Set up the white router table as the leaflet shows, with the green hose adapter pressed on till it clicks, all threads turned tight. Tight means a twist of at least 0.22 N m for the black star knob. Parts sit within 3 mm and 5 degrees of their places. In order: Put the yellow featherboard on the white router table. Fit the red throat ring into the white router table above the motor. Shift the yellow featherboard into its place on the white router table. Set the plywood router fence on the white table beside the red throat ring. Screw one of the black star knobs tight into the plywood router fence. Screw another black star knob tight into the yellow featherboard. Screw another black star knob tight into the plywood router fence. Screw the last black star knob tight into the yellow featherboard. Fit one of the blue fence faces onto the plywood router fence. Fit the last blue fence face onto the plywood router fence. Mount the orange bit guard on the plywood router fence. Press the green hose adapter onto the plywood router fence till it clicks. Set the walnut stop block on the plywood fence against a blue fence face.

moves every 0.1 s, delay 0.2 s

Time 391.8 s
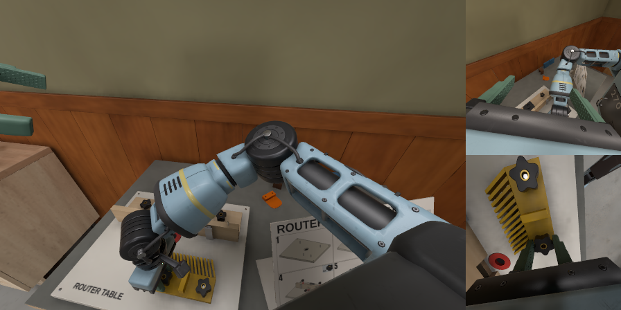C536 R455636299500600500480500402036e520547320 L436517306575540553549520415110e367558242

hold
hold
R500500500501523500508
R500500500501546500500
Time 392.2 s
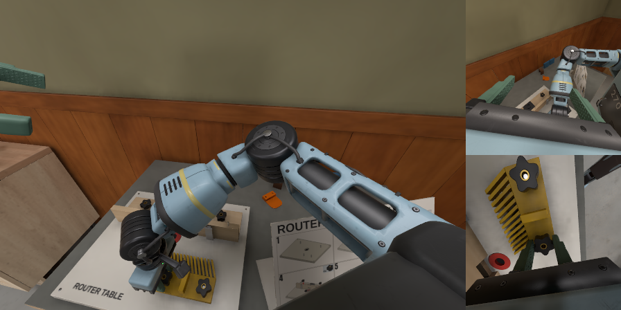C536 R455636299500600500480500402036e520547320 L436517306575540553549520415110e367558242

R500500500501555500500
R500500500501555500500
R501500501501555500500e498496499
R501500501500555500500
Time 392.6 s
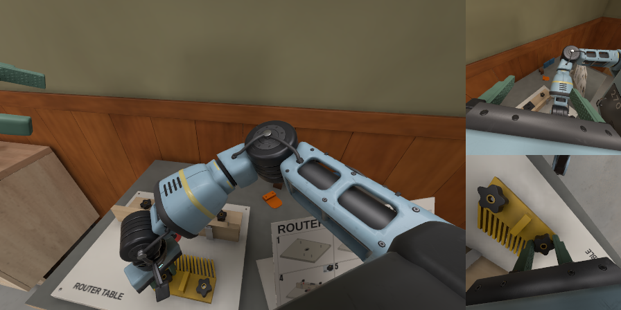C536 R455636299500600501418501443036e520547320 L436517306575540553549520415110e367558242

R501500501500555500500
R502500501500556500500e499496499
R502500501500555500500
R502500501500556500500
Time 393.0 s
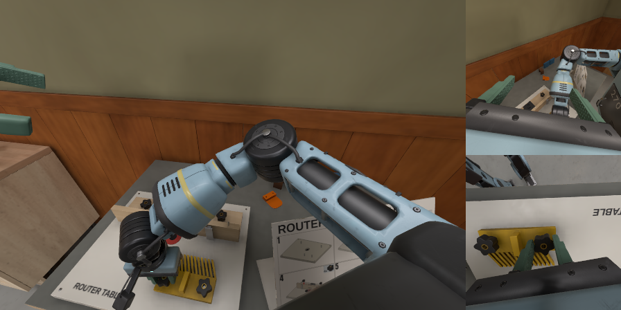C536 R454636299500600501402500522036e519546319 L436517306575539553549520415110e367558242

R503501501500556500500
R503501501500556500500
R504501501500555500500e499495499
R504501501500555500500e499494499
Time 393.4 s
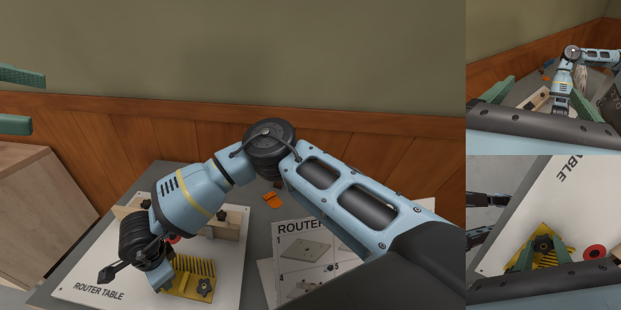C536 R454636299500600501451499587036e519546319 L436517306575539553549520415110e367558242

R504501500500555499500e499495499
R504501500500556499500
R505501499500556499500
R505501499500556499500
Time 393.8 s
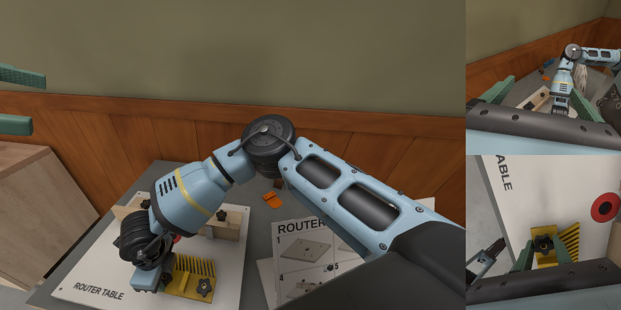C536 R454636299499600501531499595036e518543318 L436517306575539553549520415110e367558242

R504501499499556499500
R504501498499555499500
R504501498500555500500e498493498
R504501498500555500500e497492497
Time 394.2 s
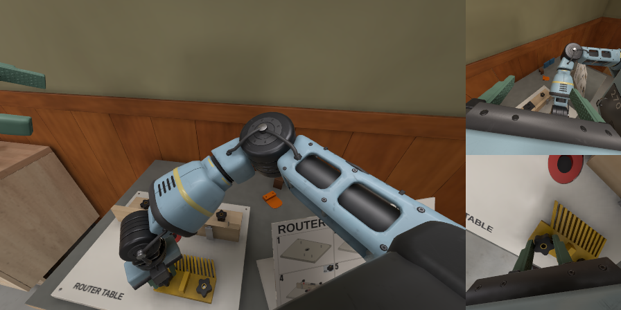C536 R454636299500600501591500541036e517542318 L436517306575539553549520415110e367558242

R503501498499555500500e498494498
R503501498499555500500
R503501498499555500500
R502501498499551500500
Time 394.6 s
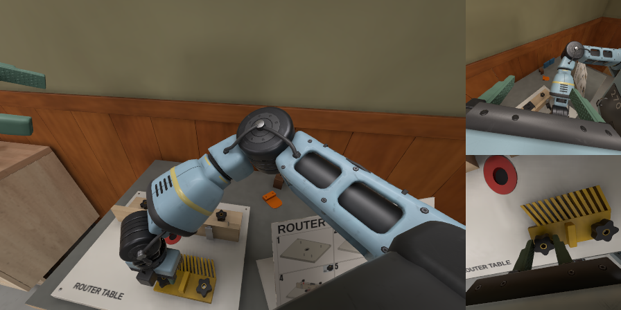C536 R454636299500600502591501460036e516539317 L436517306575540553549520415110e367558242

R502501498500532500500
R502501499500511500500
hold
hold
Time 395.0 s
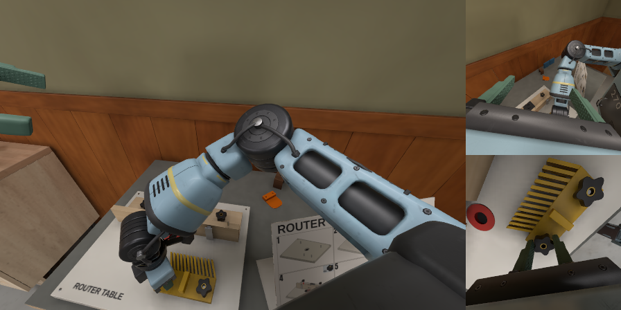C536 R454636299500600501561501421036e515538316 L436517306575540553549520415110e367558242

R500500500
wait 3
R501500499499476500510e508513507
R501501498499451500500
R501501499500441500500
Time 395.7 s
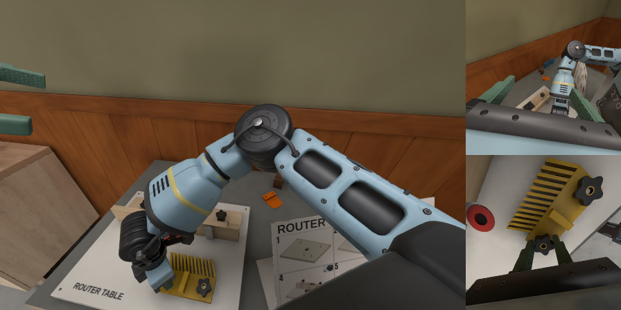C536 R455636299500600501572500430044e516540317 L436517306575539553549520415110e367558242

R500499500500441500500
R500500500500442500500
R500501500500442500500
R500500500500441500500
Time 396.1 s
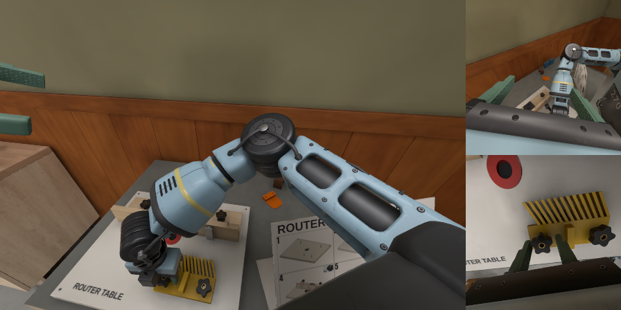C536 R455636299500600501599500512046e518544319 L436517306575539553549520415110e367558242

R500499500500441500500
R500500500500441500500e500501500
R500501500500442500500
R499500500500441500500
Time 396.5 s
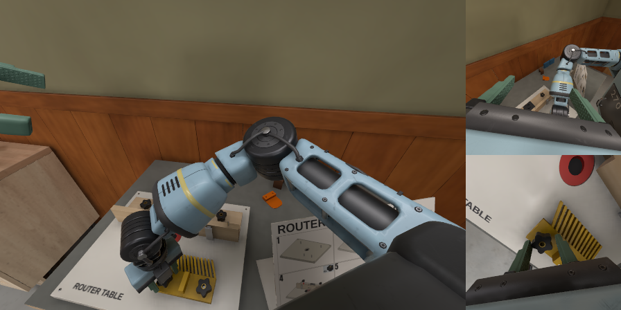C536 R455636299500600501554499584046e519545319 L436517306575540553549520415110e367558242

R500500500500441500500
R500500500500441500500
R500500500500441500500
R500500500500441500500e499499499
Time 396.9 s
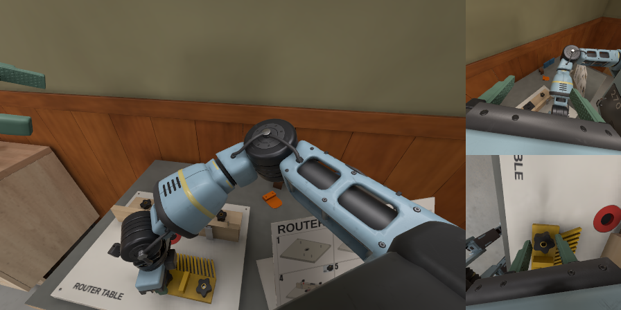C536 R455636299500600500468500595046e520547319 L436517306575540553549520415110e367558242

R500500500500441500500
R499500500500441500500
R500500500500442500500
R500500500500441500500
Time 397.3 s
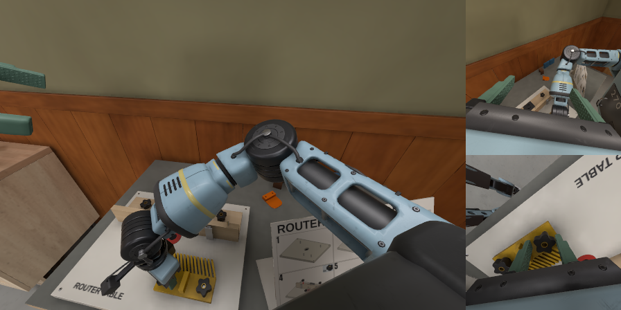C536 R455636299500600500406500535046e520547320 L436517306575540553549520415110e367558242

R500500500500441500500
R500500500500441500500e499499500
R500500500501442500500
R500500500501442500500
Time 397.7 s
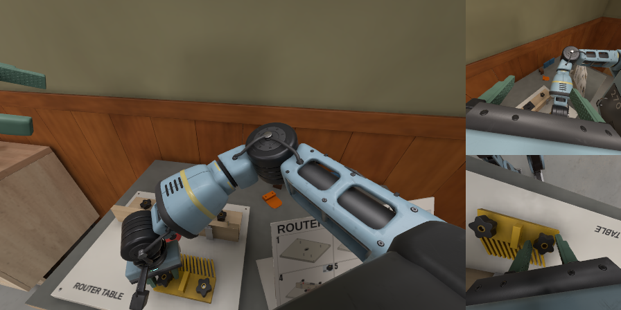C536 R455636299500600500414500449046e520548320 L436517306575540553549520415110e367558242

R500500499500441499500
R500500500500441499500
R500500500500446500500
R500500500500466500500
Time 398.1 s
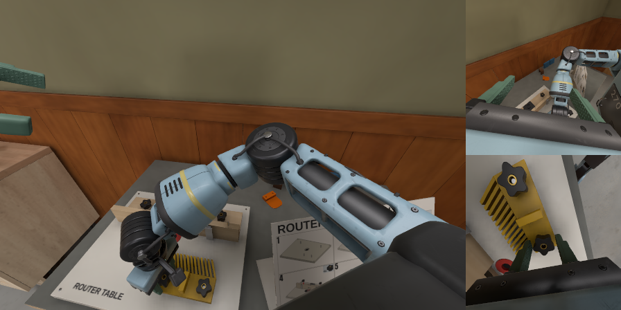C536 R455636299501600501485501401046e520549320 L436517306575540553549520415110e367558242

R500500500500487500500
hold
hold
R500500500500525500488e499496499
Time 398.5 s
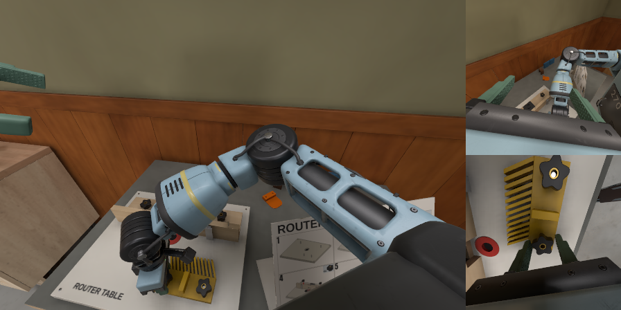C536 R455636299500600501516500401046e520549320 L436517306575540553549520415110e367558242

R500500500500550500500
R500500500500558500500
R500500500500559500500
R500500500500559500500
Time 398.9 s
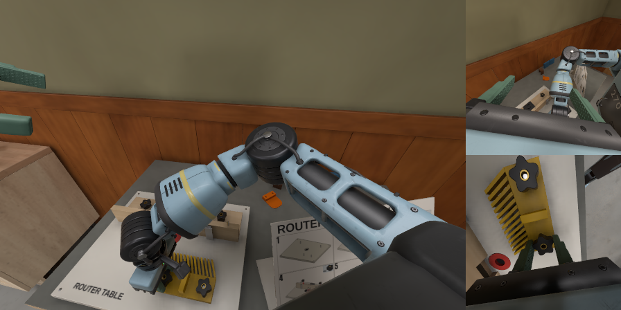C536 R455636299500600501459501409037e520549320 L436517306575540553549520415110e367558242

R500500501500559500496e499497500
R501500501500559500500
R501500501500560500500
R501500501500559500500
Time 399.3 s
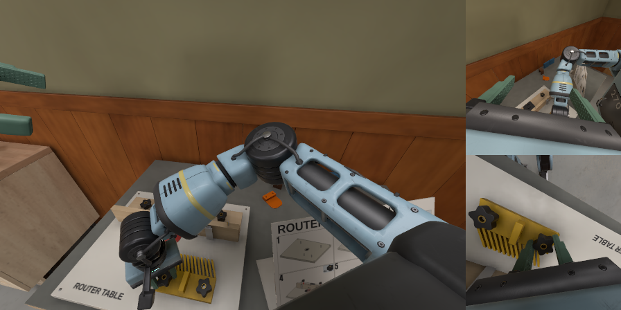C536 R455636299501600500403501475037e520548320 L436517306575540553549520415110e367558242

R502500501500559500500
R502500502500559500500e500496500
R503500501500559500500
R503500501501559500500
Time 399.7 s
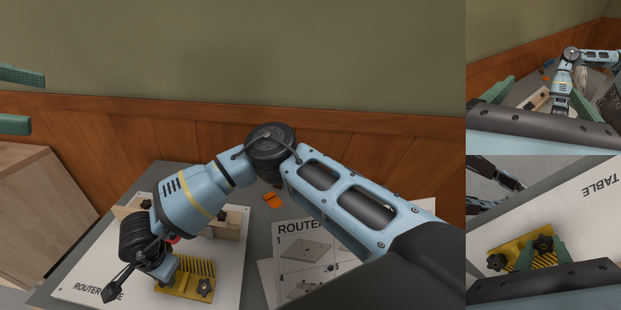C536 R454636298500600500420500559037e519547319 L436517306575539553549520415110e367558242

R504500501501559499500
R504500501500558499500
R504500500500559499500
R504500500500559499500e499495498
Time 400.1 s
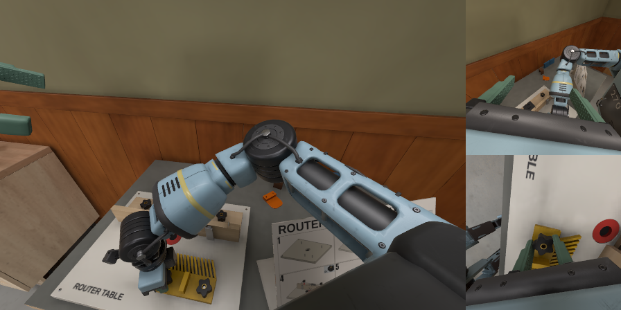C536 R454636299500600500495500600037e519547319 L436517306575539553549520415110e368558242

R504500499500559499500e498494498
R504500499500559499500e499495499
R504500498499559499500e499496500
R504500498499559500500
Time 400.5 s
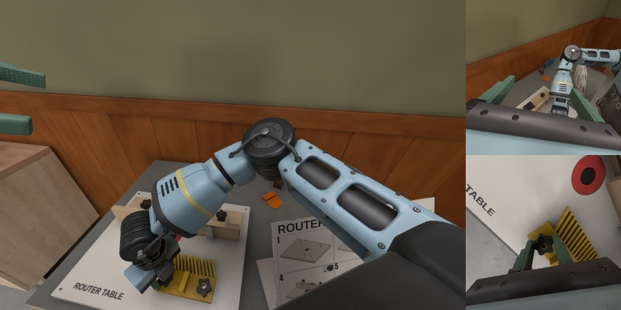C536 R454636299500600501575500566037e519545319 L436517306575540553549520415110e367558242

R504500498500559500500
R503501498500558500500
R503501498499558500500
R502501498499559500500
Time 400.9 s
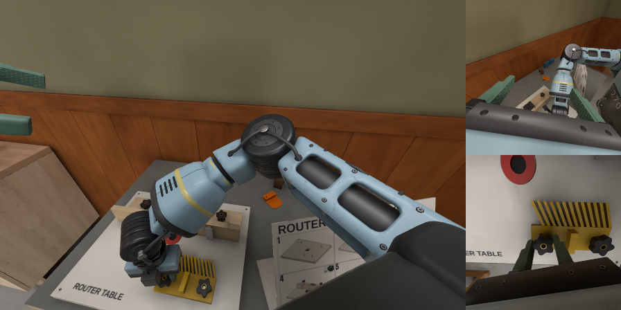C536 R454636299500600501599500484037e518543318 L436517306575540553549520415110e367558242

R502501498499555500500
R502501498500535500500
hold
hold
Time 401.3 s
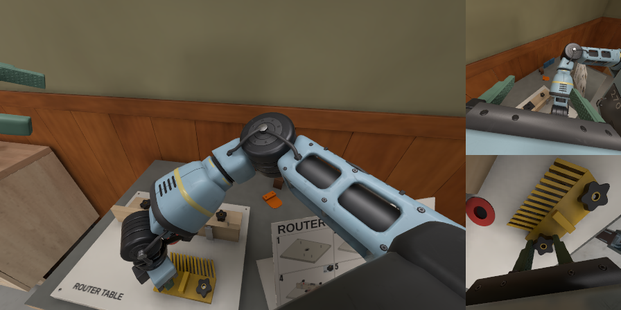C536 R455636299500600501562501422037e517543318 L436517306575540553549520415110e367558242

hold
R500500500500500500500
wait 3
R501500499500478500510
R501500498500456499500
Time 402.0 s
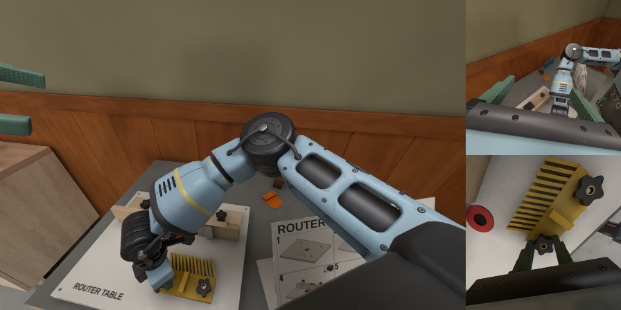C536 R455636299500600501561501421037e517543318 L436517306575540553549520415110e367558242

R501500499500447499500
R500500500500444500500
R500500500500442500500
R500500500500441500500e501501500
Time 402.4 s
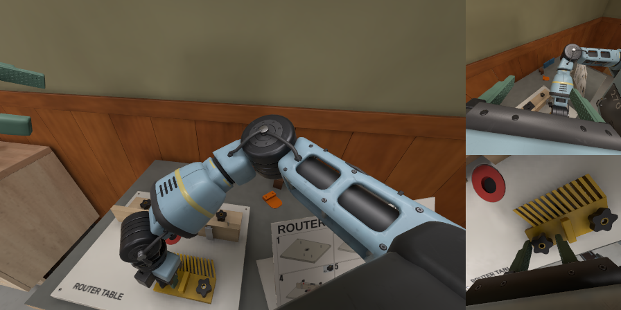C536 R455636299501600501598500483047e518545319 L436517306575540553549520415110e367558242

R500500500500441500500
R499500500500441500500
R500501500500441500500
R500500500500442500500
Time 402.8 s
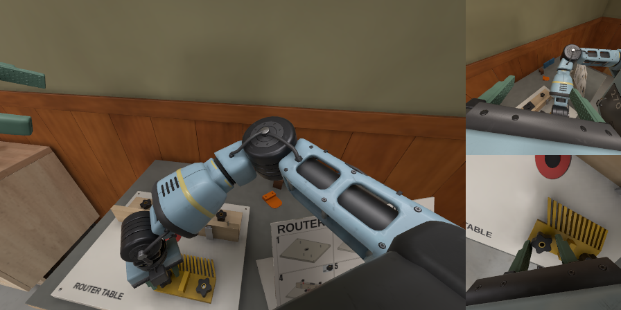C536 R455637299500600501575499566047e519546319 L436517306575540553549520415110e367558242

R500500500500441500500
R500500500500441500500e500500500
R500500500500442500500
R500500500500441500500
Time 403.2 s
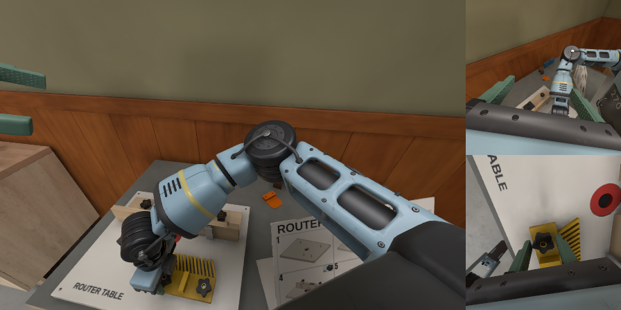C536 R455637299500600501496499600047e519547319 L436517306575540553549520415110e367558242

R500500500500441500500
R500500500500442500500
R500500500500442500500
R500500500500441499500e498499500
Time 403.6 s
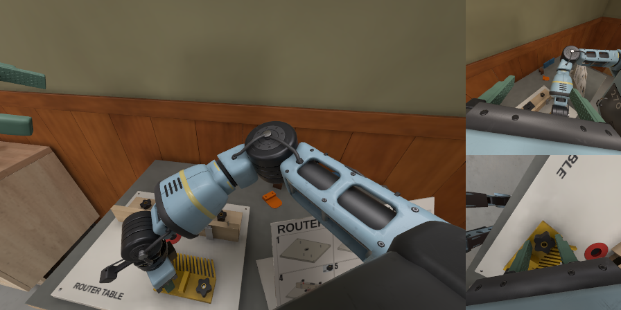C536 R455637299500600501420500560047e520548320 L436517306575540553549520415110e367558242

R500500500500441499500
R500500500500441500500
R500499500500441500500
R500500500500442500500
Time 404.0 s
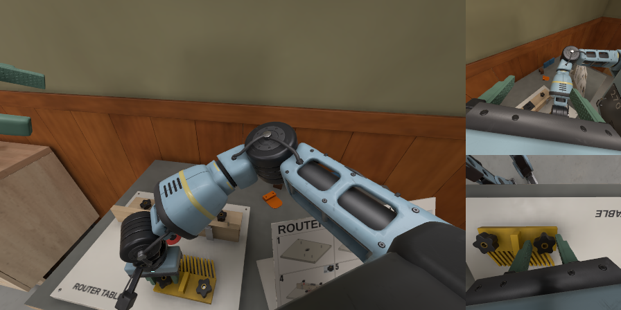C536 R455636299500600500403501475047e520548320 L436516305575540553549520415110e367558242

R500500500500441500500e499499499
R500500500500441500500
R499500500500441500500
R500501500500442500500
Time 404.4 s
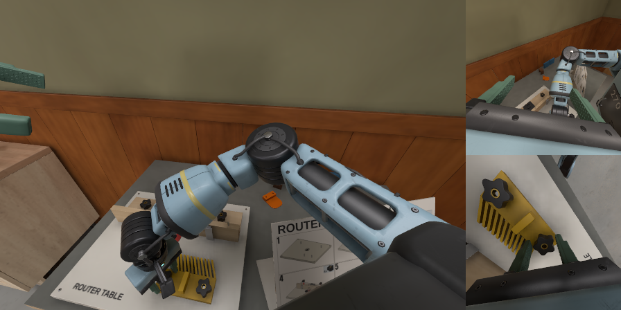C536 R455636299500600501458501409047e520548320 L436516306575539553549520415110e367558242

R500500500500460500500
R500500500500483500500
hold
hold
